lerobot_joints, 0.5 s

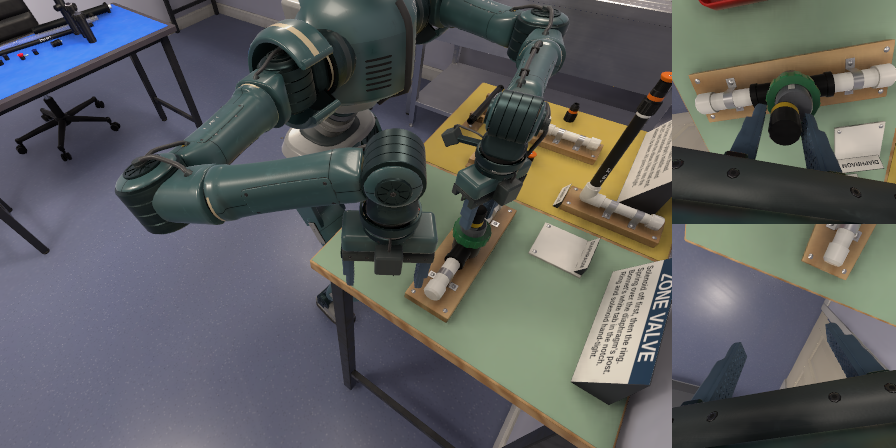R joints 96 79 -80 112 -83 104 87, 379 -387 182, 0 0 -100, 81 59 0, 86. L joints 93 -15 -86 65 91 -95 -121, 419 -157 131, -1 1 -100, 35 94 0, 38. Torso joints 379. Base. Camera 522 -623 638, -44 45 -77, 76 65 -6
{"right_j1.pos": 96.3, "right_j2.pos": 79.2, "right_j3.pos": -80.4, "right_j4.pos": 111.6, "right_j5.pos": -82.8, "right_j6.pos": 104.3, "right_j7.pos": 87.4, "right_grip.pos": 78, "left_j1.pos": 92.6, "left_j2.pos": -14.5, "left_j3.pos": -85.9, "left_j4.pos": 64.6, "left_j5.pos": 91.1, "left_j6.pos": -94.6, "left_j7.pos": -121.3, "left_grip.pos": 35, "t1.pos": 379.0, "forward.pos": 0.0, "left.pos": 0.0, "turn_left.pos": 0.0}

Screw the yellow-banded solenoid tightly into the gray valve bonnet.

{"right_j1.pos": 96.3, "right_j2.pos": 79.2, "right_j3.pos": -80.4, "right_j4.pos": 111.6, "right_j5.pos": -82.9, "right_j6.pos": 104.3, "right_j7.pos": 87.4, "right_grip.pos": 78, "left_j1.pos": 92.0, "left_j2.pos": -14.4, "left_j3.pos": -85.2, "left_j4.pos": 65.0, "left_j5.pos": 90.0, "left_j6.pos": -95.1, "left_j7.pos": -92.0, "left_grip.pos": 35, "t1.pos": 379.0, "forward.pos": -0.1, "left.pos": 0.0, "turn_left.pos": 0.0}
